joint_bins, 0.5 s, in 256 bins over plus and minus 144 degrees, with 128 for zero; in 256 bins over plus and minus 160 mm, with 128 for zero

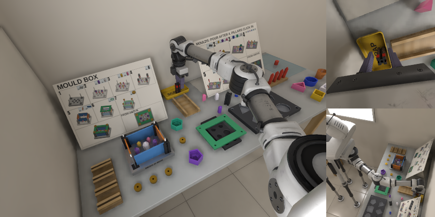R joints 33 94 -89 47 -87 93 -72, 918 -110 63, 0 0 -100, -100 7 0, 42. Torso joints 556. Base. Camera 237 259 597, 70 -25 -67, -43 -90 -11

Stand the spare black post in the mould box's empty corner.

131 133 131 132 131 133 133 97 128 128 128 128
